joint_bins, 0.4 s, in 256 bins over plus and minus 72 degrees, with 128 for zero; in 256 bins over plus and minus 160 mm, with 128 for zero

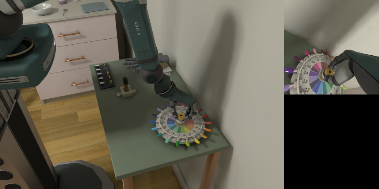R joints 10 58 109 -24 0, 591 -76 872, 0 0 -100, 99 -17 0, 21, tips 15 28 124, 21 65 126, 4 63 125. Torso joints 785. Base. Camera 374 -697 1517, 9 76 -64, 99 -13 -2

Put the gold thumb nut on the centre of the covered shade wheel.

128 128 128 128 128 74 127 117 130 129 138 130 128 134 129 128 128 128 128
